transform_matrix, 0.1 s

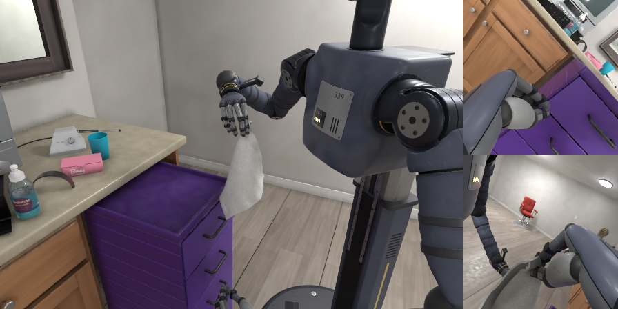R 272 -169 408, -1 59 -81, 29 77 57, 0, tips 15 36 126, 21 51 126, 8 51 127, -12 47 121, -28 49 109. L 404 61 67, 1 -100 -9, -100 0 -4, 0, tips 15 -44 124, 21 -54 126, 4 -50 125, -13 -51 122, -28 -53 109. Camera 577 597 738, -29 -85 -44, -94 33 0
right matrix: -0.957 0.289 -0.006 0.272 0.229 0.772 0.593 -0.169 0.176 0.566 -0.805 0.408; gripper: 0.000; thumb: 0.015 0.036 0.126; index: 0.021 0.051 0.126; middle: 0.008 0.051 0.127; ring: -0.012 0.047 0.121; little: -0.028 0.049 0.109
left matrix: -0.040 -0.999 0.007 0.404 -0.088 -0.003 -0.996 0.061 0.995 -0.040 -0.088 0.067; gripper: 0.000; thumb: 0.015 -0.044 0.124; index: 0.021 -0.054 0.126; middle: 0.004 -0.050 0.125; ring: -0.013 -0.051 0.122; little: -0.028 -0.053 0.109

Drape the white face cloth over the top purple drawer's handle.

right matrix: -0.957 0.289 -0.004 0.273 0.231 0.773 0.591 -0.167 0.174 0.565 -0.806 0.398; thumb: 0.019 0.071 0.108; index: 0.019 0.031 0.116; middle: 0.005 0.038 0.120
left matrix: -0.040 -0.999 0.006 0.403 -0.088 -0.003 -0.996 0.061 0.995 -0.041 -0.088 0.067; thumb: 0.015 -0.047 0.123; index: 0.021 -0.051 0.125; middle: 0.004 -0.051 0.125
